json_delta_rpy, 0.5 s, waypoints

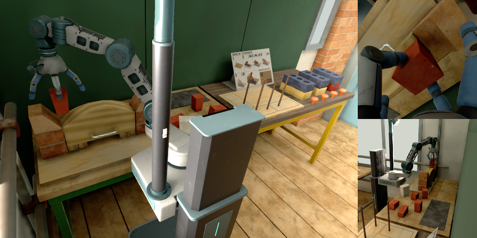R 446 393 303, -1 -1 -100, 100 0 -1, 49, tips 0 -34 156, 97 0 155, 0 34 156, -97 0 156. Base. Camera -562 424 783, 71 -45 -55, -50 -86 7

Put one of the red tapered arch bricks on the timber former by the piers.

{"arm": {"position": {"x": 2.1, "y": 7.3, "z": -25.0}, "rotation": {"roll": 0.4, "pitch": -0.3, "yaw": 0.0}, "grip": 0.21, "thumb": {"thumb_x": 0.0, "thumb_y": 23.1, "thumb_z": -9.4}, "index": {"index_x": 0.0, "index_y": 0.0, "index_z": 0.1}, "middle": {"middle_x": 0.0, "middle_y": -35.1, "middle_z": -18.1}, "ring": {"ring_x": -0.1, "ring_y": 0.0, "ring_z": 0.0}}}
